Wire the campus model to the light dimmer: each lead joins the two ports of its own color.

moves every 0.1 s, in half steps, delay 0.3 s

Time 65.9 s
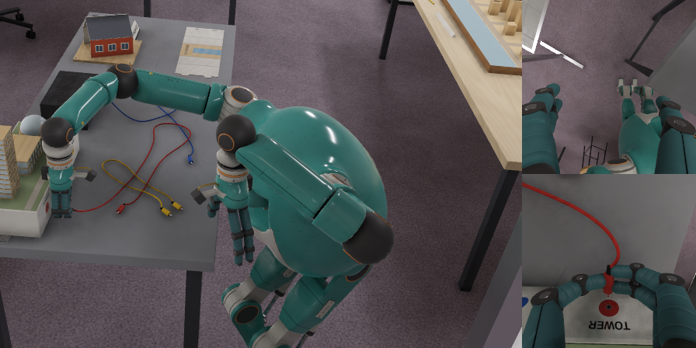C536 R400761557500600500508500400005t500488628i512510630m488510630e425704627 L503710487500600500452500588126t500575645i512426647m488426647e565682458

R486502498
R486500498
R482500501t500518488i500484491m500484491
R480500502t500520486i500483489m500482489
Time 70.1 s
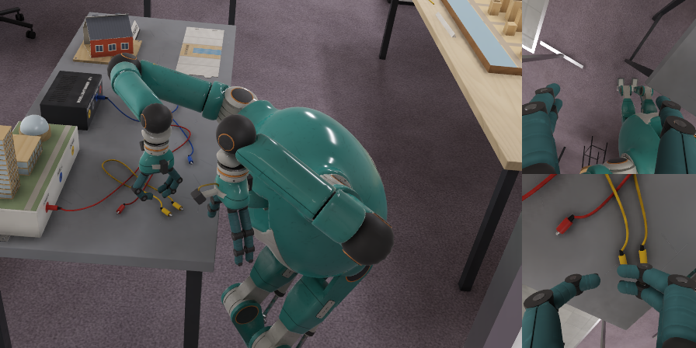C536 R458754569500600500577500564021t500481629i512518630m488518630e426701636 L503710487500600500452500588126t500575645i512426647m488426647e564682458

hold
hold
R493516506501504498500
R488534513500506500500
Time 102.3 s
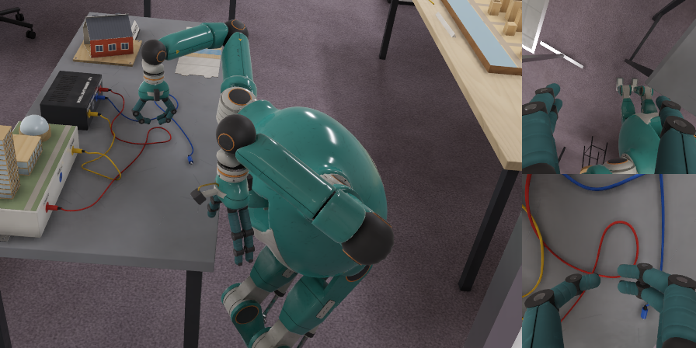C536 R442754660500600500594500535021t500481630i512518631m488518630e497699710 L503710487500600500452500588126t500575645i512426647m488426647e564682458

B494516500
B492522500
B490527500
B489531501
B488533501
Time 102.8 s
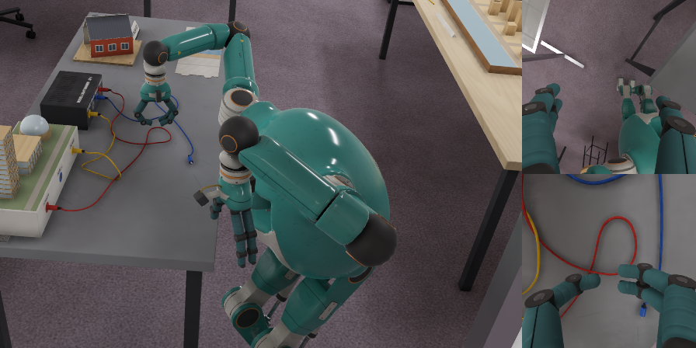C536 R445755658500600500594500534021t500481630i512518631m488518630e500699708 L506710485500600499452501588126t500575645i512426647m488426647e567682456

B487534500
B487535500
B488534500
B489531500
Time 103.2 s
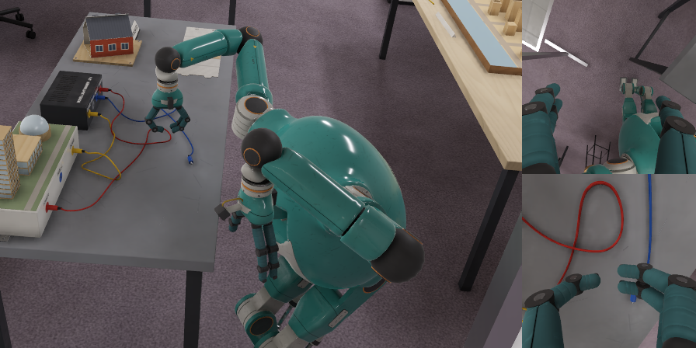C536 R455755649500600500594500535021t500481630i512518631m488518630e510699699 L516710475500600500452500588126t500575645i512426647m488426647e578682447

B490528500
B491524501
B493518501
B496511500
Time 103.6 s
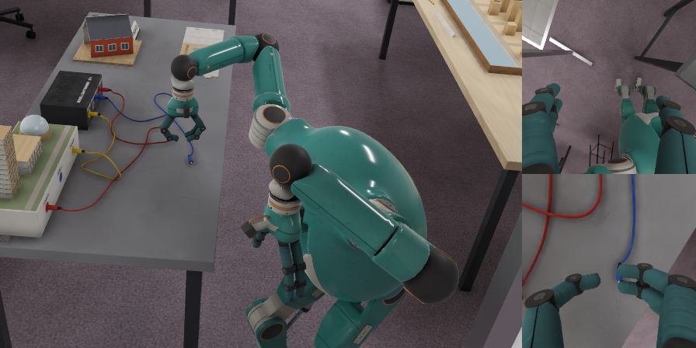C536 R467754638500600500594500534021t500481630i512518631m488518630e522699688 L528710464500600500452500588126t500575645i512426647m488426647e589682437

B498505500
hold
hold
hold
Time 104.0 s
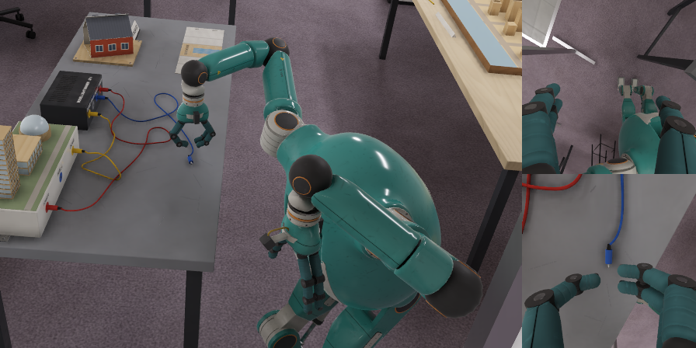C536 R474754632500600500594500535021t500481630i512518631m488518630e528699683 L535710458500600500452500588126t500575645i512426647m488426647e596682431

hold
R499520508500504500500
R497542518500506500500
R497552518500508500500
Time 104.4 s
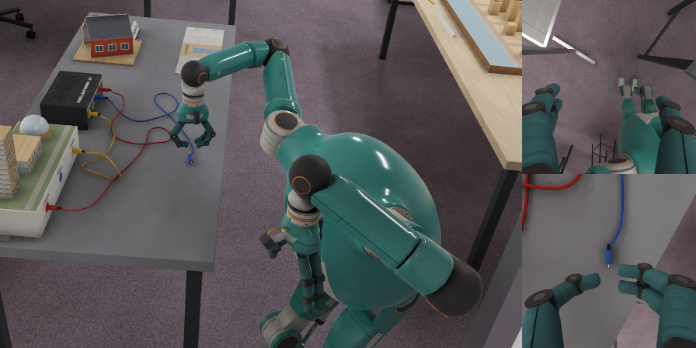C536 R473754632500600500594500535021t500481630i512518631m488518630e528699682 L535710459500600500452500588126t500575645i512426647m488426647e596682431

R497550512500510500500
R500542506e500502500
R501530503e499506502
R500516500
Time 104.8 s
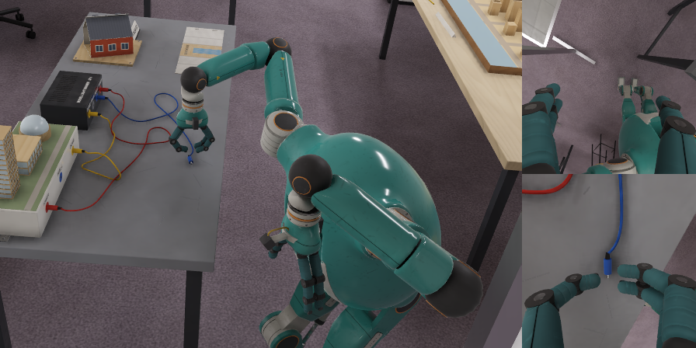C536 R473762635500600500595500531021t500481630i512518631m488518630e530699682 L535710459500600500452500588126t500575645i512426647m488426647e596682431

R500508500
R502510501
R504514502
R504510502
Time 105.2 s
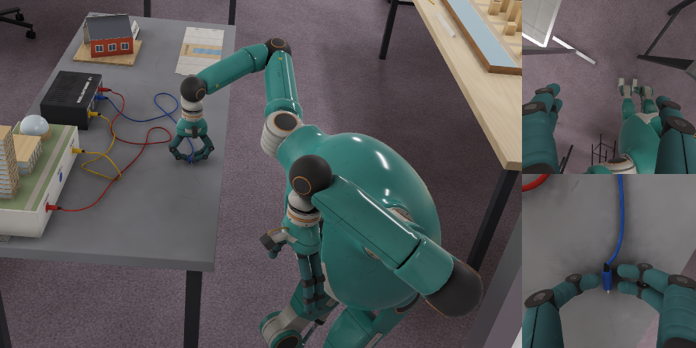C536 R473769636500600500596500528021t500481630i512518631m488518630e530699682 L535710459500600500452500588126t500575645i512426647m488426647e596682431

hold
Rt500504500i500496500m500496500
hold
Ri500496501m500496501
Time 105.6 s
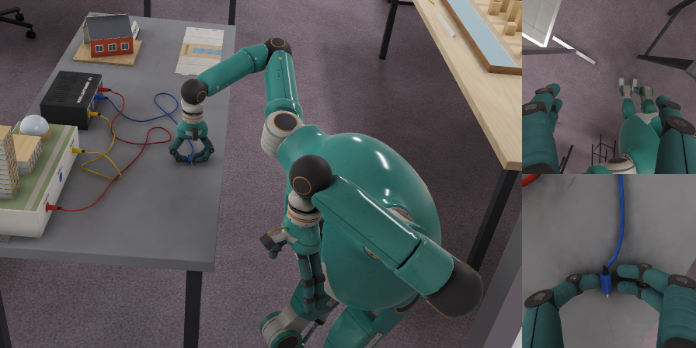C536 R473770636500600500596500528020t500481629i512518630m488518630e530699682 L535710459500600500452500588126t500575645i512426647m488426647e596682431

Rt500503501i500496501m500496501
Rt500503501i500496501m500496501
Ri500495500m500496500
Rt500498500i500495500m500501500
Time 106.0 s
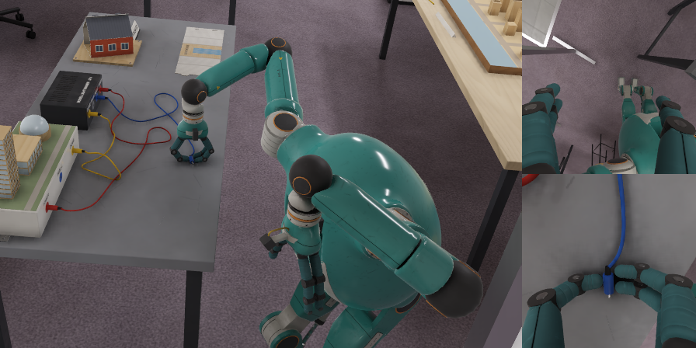C536 R473770636500600500596500528014t500484629i512515630m488515630e530699682 L535710459500600500452500588126t500575645i512426647m488426647e596682431

R500506500t500501499i500499499m500498499
Rt500506497i500495498m500495498
Rt500511494i500492496m500491496
Rt500512493i500491495m500490495
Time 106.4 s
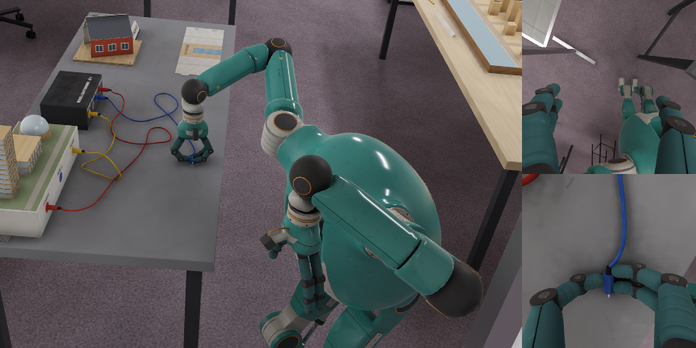C536 R473770636500600500596500528009t500486629i512511630m488512630e530699682 L535710459500600500452500588126t500575645i512426647m488426647e596682431

hold
Rt500511494i500491496
hold
hold
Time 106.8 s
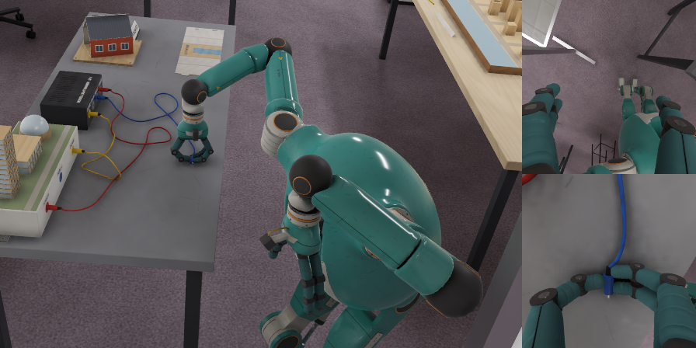C536 R473770636500600500596500528006t500487628i512510629m488511629e530699682 L535710459500600500452500588126t500575645i512426647m488426647e596682431

R498486499t500517489i500486492m500486492
R496470498500502500500t500521484i500482489m500482489
R486458488500512500500t500522484m500481489
R469452474500522500500i500482488
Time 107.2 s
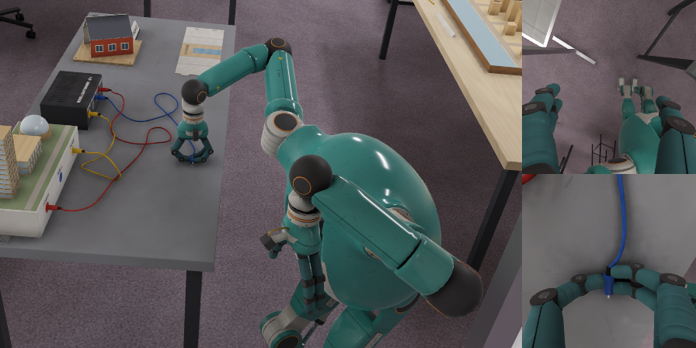C536 R473770636500600500596500528006t500487628i512510629m488511629e530699682 L535710459500600500452500588126t500575645i512426647m488426647e596682431

R449454455500534500500i500481488e425498488
R436458441500546500500m500480488e403498479
R429466432500556500500e391498470
R425476430500562500500
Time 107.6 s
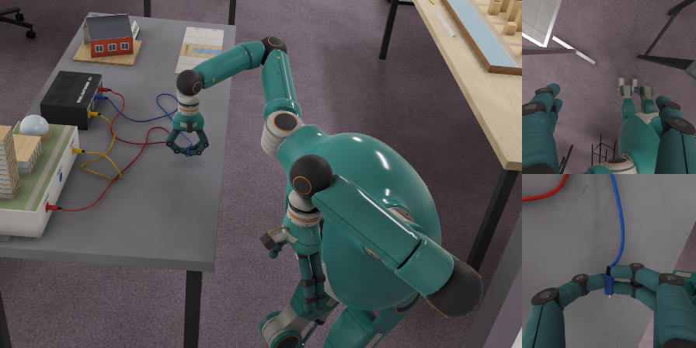C536 R469761632500600500599500517004t500489628i512509630m488511630e526698682 L535710459500600500452500588126t500575645i512426647m488426647e596682431

R423486429499564502500
R422494431501564503500
R420496432502564501500
R418502436500564500500
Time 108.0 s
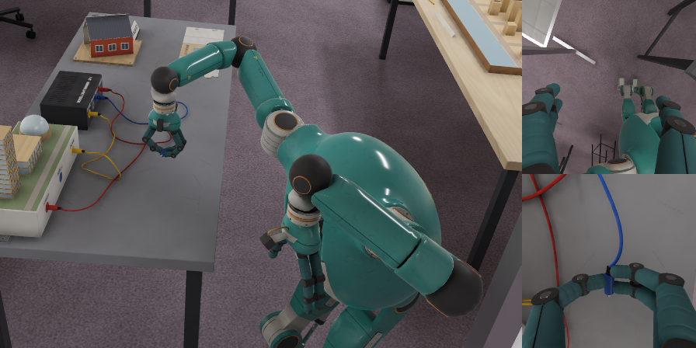C536 R453754618500600500597500475004t500489628i512509630m488511630e504698676 L535710459500600500452500588126t500575645i512426647m488426647e596682431

R417506438499566502500
R414510441499566502500
R410514446499564502500
R409518454501562503500e444514427
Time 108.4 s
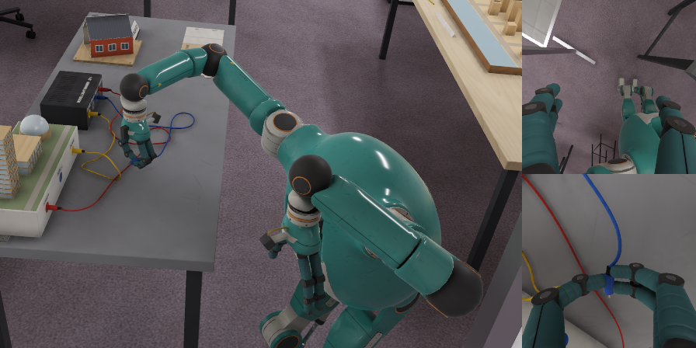C536 R436754603501600500574500433004t500489628i512509630m488511630e484700663 L535710459500600500452500588126t500575645i512426647m488426647e596682431

R408524462501558503500
R408524471501552503500
R428522486499542502500
R450516495499530502500
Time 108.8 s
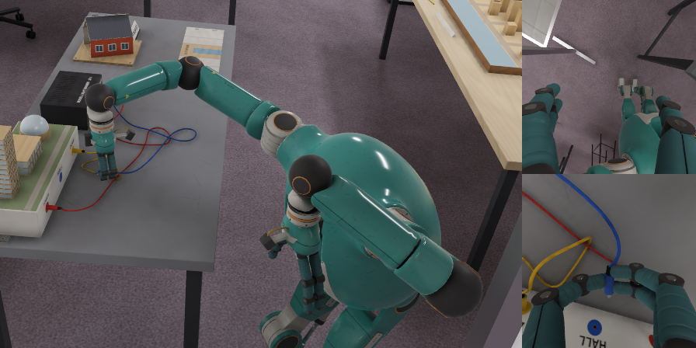C536 R416757592501600500536500407004t500489628i512509630m488511630e469704648 L535710459500600500452500588126t500575645i512426647m488426647e596682431

R476508501501516503500
R493502501
hold
hold
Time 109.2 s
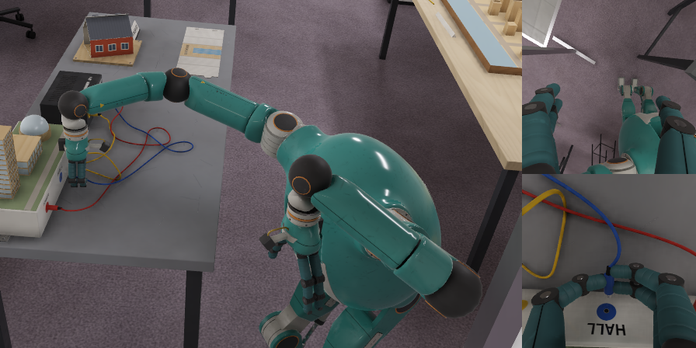C536 R402761589501600500508500400004t500489628i512509630m488511630e461707635 L535710459500600500452500588126t500575645i512426647m488426647e596683431

R485500500500502500500
R471500501500506500500
R473500502
R482500501
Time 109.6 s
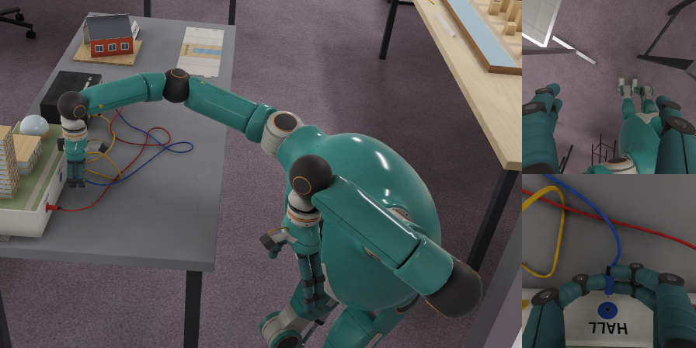C536 R402761589500600500508500400004t500489628i512509630m488511630e461708634 L535710459500600500452500588126t500575645i512426647m488426647e596683431

R487500501
R487500501
R485500500
R483500499
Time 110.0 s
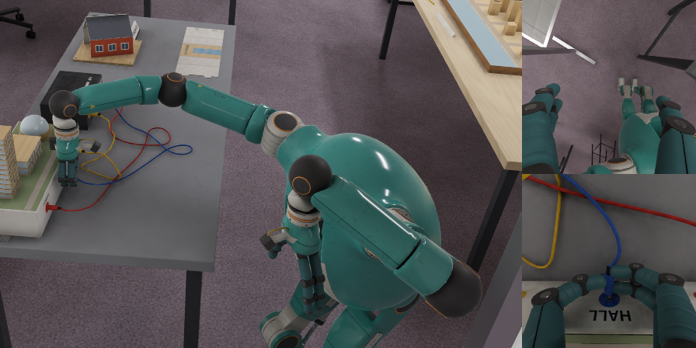C536 R396761589500600500505500400004t500489628i512509630m488511630e459709630 L535710459500600500452500588126t500575645i512426647m488426647e596683431

R480500501
R480502501
R482502501499498502500
R482502501499496502500
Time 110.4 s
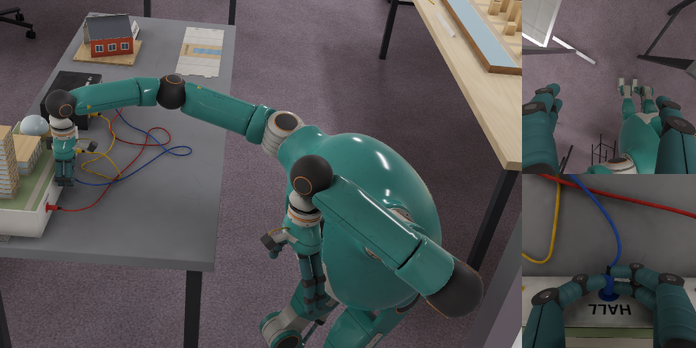C536 R394761589500600500505500400004t500489628i512509630m488511630e458709627 L535710459500600500452500588126t500575645i512426647m488426647e596683431

R482502501499496502500
hold
hold
R491502501
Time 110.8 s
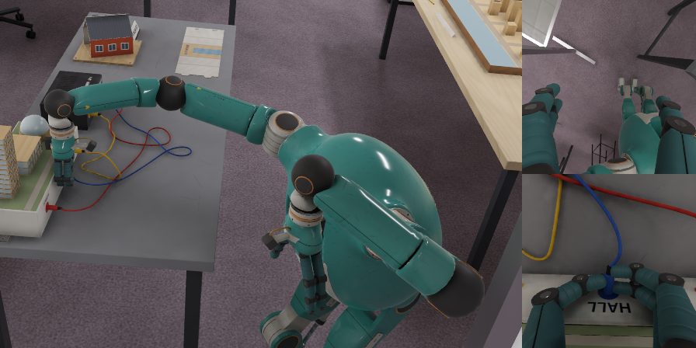C536 R394761589500600501508501400004t500489628i512509630m488510630e458709626 L536710459500600500452500588126t500575645i512426647m488426647e596683431

R499502502
Rt500516489i500486492m500486492
R500502500t500503497i500499497m500498497
Rt500493501i500507500m500506500
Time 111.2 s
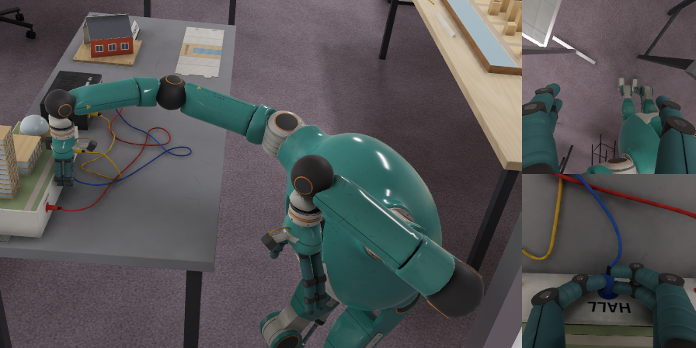C536 R394761589499600500508500400004t500489628i512509630m488510630e458709626 L536710459500600500452500588126t500575645i512426647m488426647e596683431

Rt500492501i500509500m500508500
Rt500492502i500509501m500508501
Rt500496501m500504501
R500500500t500499500i500501500
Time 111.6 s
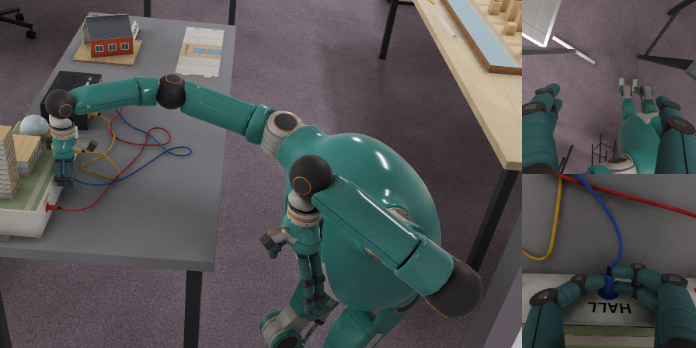C536 R394761589499600500508500400010t500486628i512512629m488513630e458709627 L535710459500600500452500588126t500575645i512426647m488426647e596683431

R500498500i500499500m500499500
R506486500t500501500
R513472499t500496500i500504500m500504500
R528458501t500488500i500513500m500512500
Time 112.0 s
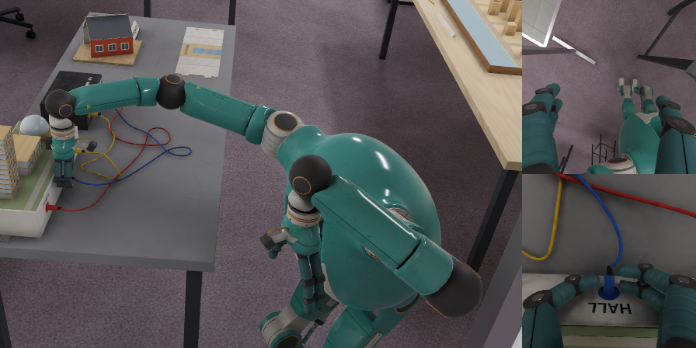C536 R394761589500600500508500400022t500480629i512519630m488519631e458709627 L535710459500600500452500588126t500575645i512426647m488426647e596683431

R543448505t500484505i500521510m500521510
R556442506t500483511i500519512m500519512
R565438505t500488511i500512510
R569440507i500505504
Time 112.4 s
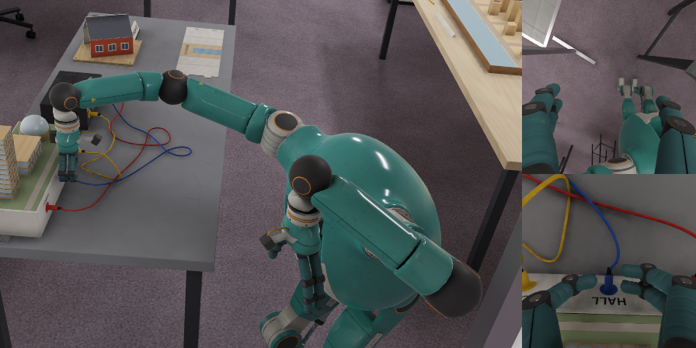C536 R399754590499600500508500400034t500474630i512525631m488524631e460707630 L535710459500600500452500588126t500575645i512426647m488426647e596683431

R571442506
R571444506
R569446505
R559458505
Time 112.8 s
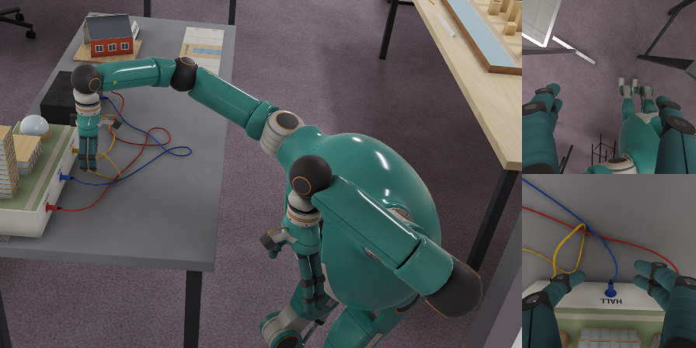C536 R413741591499600500508500400064t500459641i512541642m488541642e465701640 L535710459500600500452500588126t500575645i512426647m488426647e596683431

R543472505t500499500e517484518
R521486502
hold
hold
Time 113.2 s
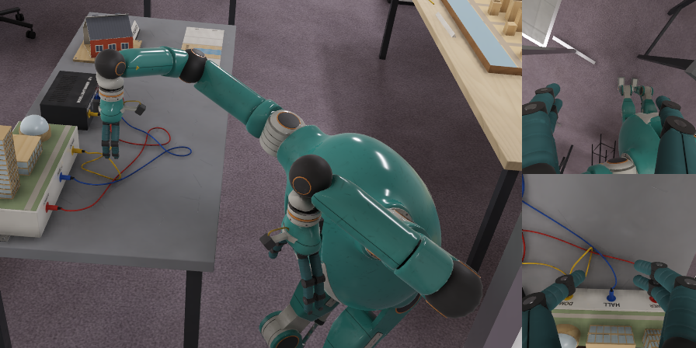C536 R427731592499600500508500400065t500459642i512541642m488541643e470698647 L535710459500600500452500588126t500575645i512426647m488426647e596683431

R500500500
hold
hold
hold
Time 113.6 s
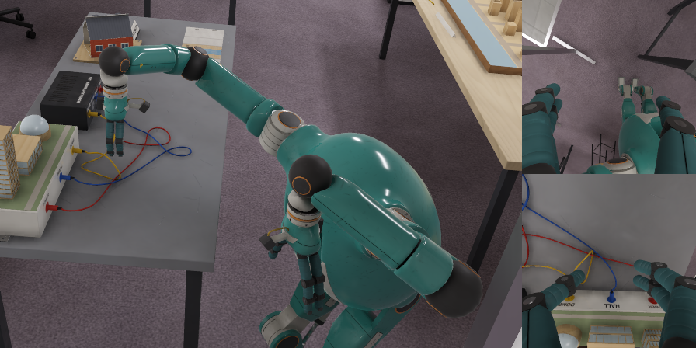C536 R428730592500600500508500400066t500458642i512541642m488541643e471696648 L535710459500600500452500588126t500575645i512426647m488426647e596682431

hold
hold
hold
hold
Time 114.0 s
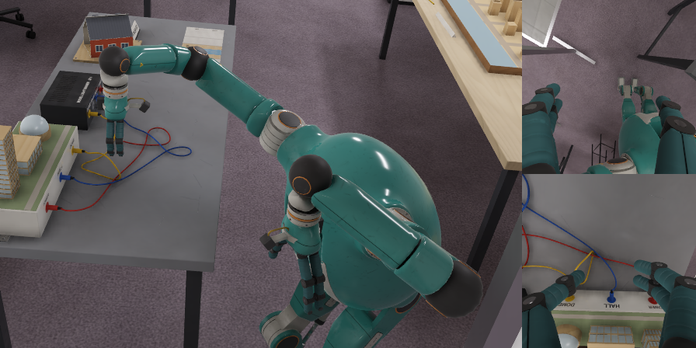C536 R428730592500600500508500400066t500458642i512541642m488541643e471696648 L535710459500600500452500588126t500575645i512426647m488426647e596682431

hold
hold
hold
hold
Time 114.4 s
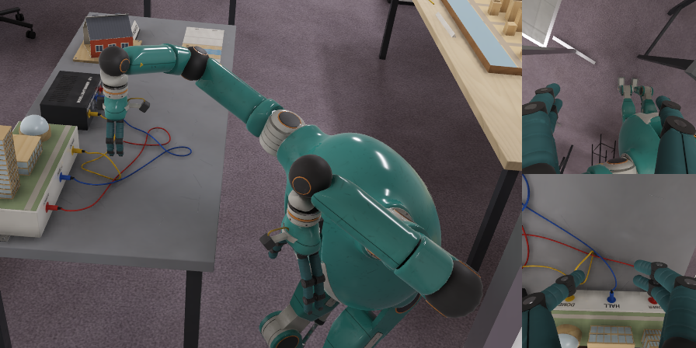C536 R428730592500600500508500400066t500458642i512541642m488541643e471696648 L535710459500600500452500588126t500575645i512426647m488426647e596682431

done
